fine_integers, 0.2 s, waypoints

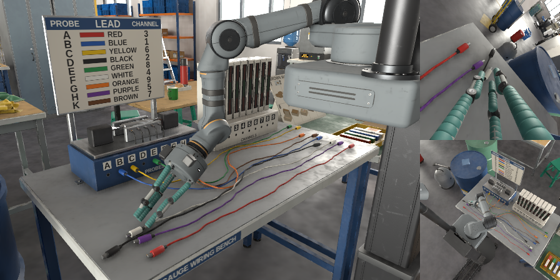R 357 409 38, -1 81 -58, -1 58 81, 27. Base. Camera -257 768 480, 69 -65 -33, -69 -73 0
35748,40930,3831,188,-27888,-14286,2683,0,0,0

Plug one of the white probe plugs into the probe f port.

35791,41851,2731,309,-27852,-14267,2686,-1,0,0
